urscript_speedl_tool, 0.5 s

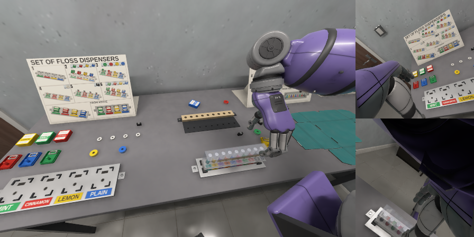R 240 281 206, 1 100 3, 22 3 -97, 70, tips 15 4 124, 21 89 126, 4 90 125, -13 89 122. L -439 121 7, 0 100 0, 43 0 -90, 96, tips 15 12 123, 21 -106 124, 4 -106 125, -13 -107 122. Base. Head -25 45. Camera 443, 0 70 71, 100 0 0

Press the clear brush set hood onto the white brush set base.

halt
